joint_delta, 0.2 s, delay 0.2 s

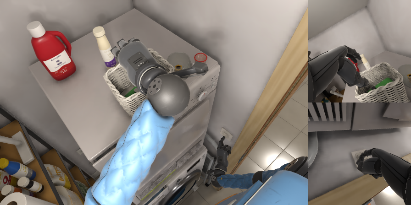R joints 6 11 -44 42 -74 -98 101, 315 -415 1037, 4 -94 -35, 67 -23 70, 0, tips 35 77 94, 30 110 121, 6 40 65, -13 38 60. L joints 141 8 -83 70 -104 78 -112, 490 -36 1905, 52 -21 -83, -85 1 -53, 68, tips 17 -4 124, 27 -89 124, 6 -89 124, -16 -89 121. Torso joints 761. Camera 137 153 2294, 49 -29 -82, -63 -77 -10

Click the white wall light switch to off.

R508506516484519517510500t501500501i500500500m500500500r500499501 L500495499495500500499499t500500500i500500500m500500500r500500500
